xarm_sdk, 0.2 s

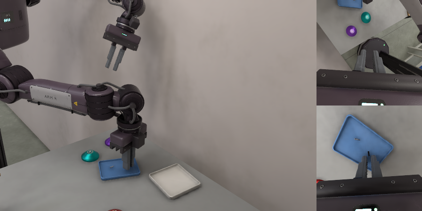R 620 -308 27, 0 0 -100, 47 88 0, 9. L 524 -113 264, -28 -31 -91, -89 -27 36, 15. Camera 734 -952 514, -5 91 -41, 99 9 6
right.set_servo_cartesian([620.4, -307.5, 26.5, -180.0, -0.2, 151.7])
right.set_gripper_position(66)
left.set_servo_cartesian([524.2, -113.1, 263.9, 158.3, -11.5, -68.7])
left.set_gripper_position(118)

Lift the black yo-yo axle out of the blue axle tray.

right.set_servo_cartesian([620.0, -307.7, 19.1, -180.0, -0.2, 151.7])
right.set_gripper_position(71)
left.set_servo_cartesian([524.0, -113.1, 263.9, 158.3, -11.5, -68.7])
